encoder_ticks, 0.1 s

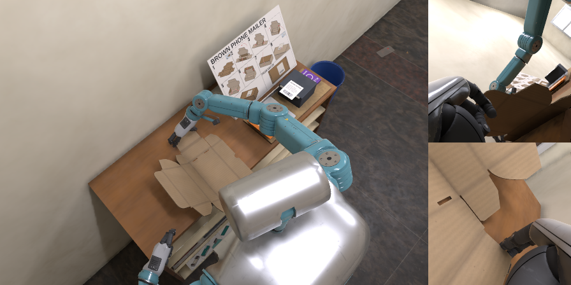R joints 69 20 -67 49 94 -57 -75, 618 -127 16, 21 -2 -98, 9 100 0, 96, tips 15 -12 123, 21 104 125, 4 102 125. L joints -25 29 14 124 113 -59 -81, 307 184 86, 33 -65 -68, -30 61 -73, 30, tips 16 -16 107, 16 -78 108, 6 -44 74. Torso joints 333. Base. Camera -9 198 1223, 38 -29 -88, -69 -72 -6
2833,2280,1288,2600,3118,1399,1191,96,15,-12,123,21,104,125,4,102,125,1758,2383,2205,3457,3328,1381,1123,30,16,-16,107,16,-78,108,6,-44,74,333,0,0,2048

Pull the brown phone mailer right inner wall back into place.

2834,2280,1290,2594,3118,1401,1194,85,15,1,126,21,97,127,4,96,125,1758,2383,2205,3457,3328,1381,1123,29,16,-16,107,16,-78,108,6,-44,74,333,0,0,2048
